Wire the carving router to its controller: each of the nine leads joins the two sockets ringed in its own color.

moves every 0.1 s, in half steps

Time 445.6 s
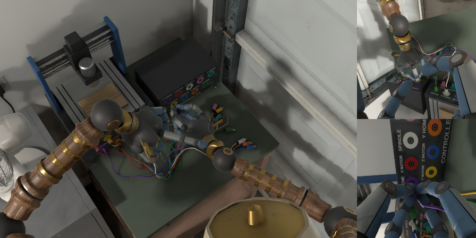C560 R490850459443519580450569448008t500486678i513499677m500514677r485500678e617831344 L482799404547586521476535410031t500526663i646500658m500475663r354500657e379781325

hold
R502498499
hold
R497498503
R489496514
R483496521
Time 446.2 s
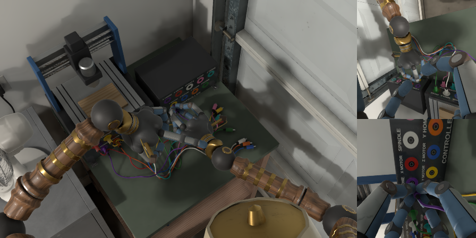C560 R489850461443519580450569448008t500486678i513499677m500514677r485500678e615831346 L482799404547586521476535410031t500526663i646500658m500475663r354500657e379781325

R482498523
R483496521
R486496517
R491498510
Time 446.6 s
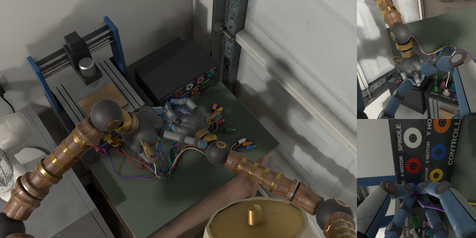C560 R485850465443519580450569448008t500486678i513499677m500514677r485501678e611829350 L482799404546586521476535410031t500526663i646500658m500475663r354500657e379781325

R497496508500500500500
hold
hold
R499496507
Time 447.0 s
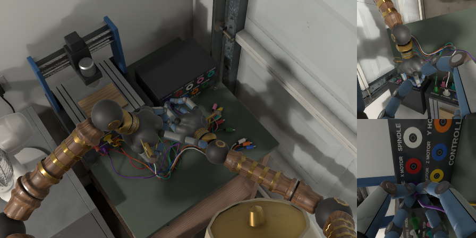C560 R484850466443520580450569447008t500486678i513499677m500514677r485501678e610828350 L482799404546586521475535410031t500526663i646500658m500475663r354500657e379781325

R496496511
R495498513
R493498514
R490498517497500497500
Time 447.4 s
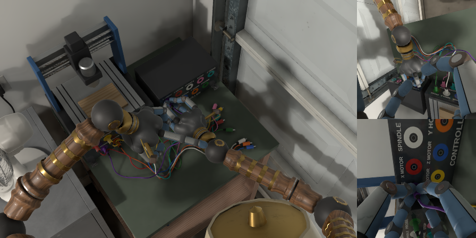C560 R484850467443520580450569447008t500486678i513499677m500514677r486501678e609828351 L482799404546586521475535410031t500526663i646500658m500475663r354500657e379781325

R488498523496500495500
R490502526499494498500
R489504529506490504500
R488506527510498509500
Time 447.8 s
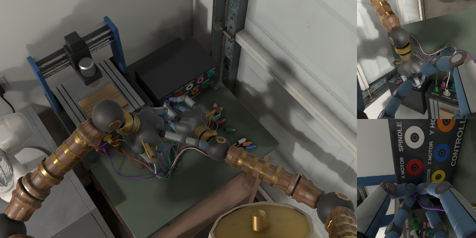C560 R483850467440520577453569445008t500487677i512500676m500514677r485501678e611825354 L483798404546586521475535410031t500526663i646500658m500475663r354500657e380781325

R484506524510510509500
R484504522503516501500
R482502523495516493500
R484500524495504493500
